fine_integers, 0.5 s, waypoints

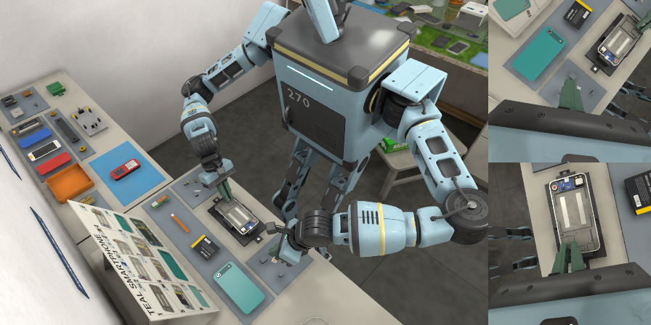R 423 -54 898, 0 47 -88, 100 1 0, 7. L 478 214 955, 25 -43 -87, -88 -48 -1, 0. Base. Camera 810 514 1845, -42 -51 -75, -74 67 -4
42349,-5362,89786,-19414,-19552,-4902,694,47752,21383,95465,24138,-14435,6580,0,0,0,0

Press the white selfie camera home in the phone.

42343,-5366,90122,-19334,-19627,-4928,2194,47763,21381,95459,24137,-14436,6578,0,-6,8,0
